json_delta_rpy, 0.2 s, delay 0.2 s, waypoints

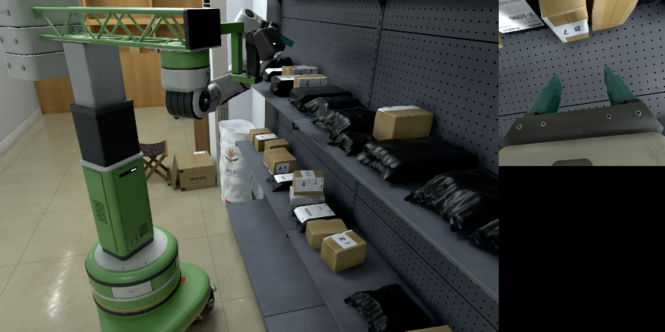R 300 744 698, 62 64 -45, -72 69 1, 71. Camera 1021 -780 867, -47 77 -43, 85 52 0

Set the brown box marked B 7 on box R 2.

{"arm": {"position": {"x": 25.2, "y": 15.7, "z": -30.0}, "rotation": {"roll": 0.0, "pitch": -0.1, "yaw": -0.7}, "grip": 1.00}}
